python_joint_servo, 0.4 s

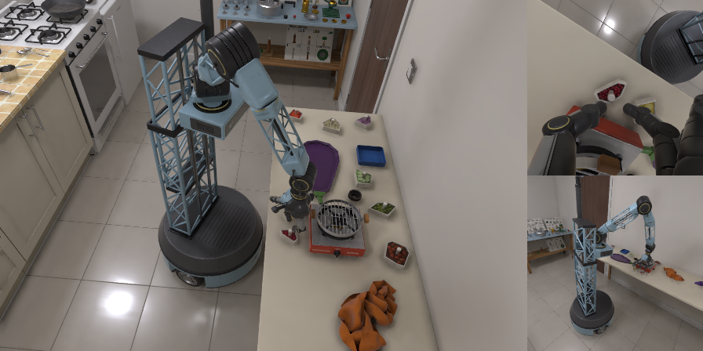R joints 53 45 29 118 -41 30 -130, 539 -264 101, -5 4 -100, -73 68 6, 26, tips 0 -26 176, 30 125 157, 0 24 178, -30 124 158. Torso joints 606. Base. Camera 732 -1133 1278, -24 65 -72, 92 40 5
arm.servo_j([0.924, 0.791, 0.505, 2.067, -0.723, 0.530, -2.268])
arm.gripper.move(0.026)
arm.move_thumb(0.000, -0.026, 0.176)
arm.move_index(0.030, 0.125, 0.157)
arm.move_middle(0.000, 0.024, 0.178)
arm.move_ring(-0.030, 0.124, 0.158)
torso.move(0.606)
base.move(0.000, 0.000, 0.000)

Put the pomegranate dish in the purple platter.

arm.servo_j([0.928, 0.813, 0.501, 2.053, -0.757, 0.525, -2.316])
arm.gripper.move(0.027)
arm.move_ring(-0.030, 0.125, 0.157)
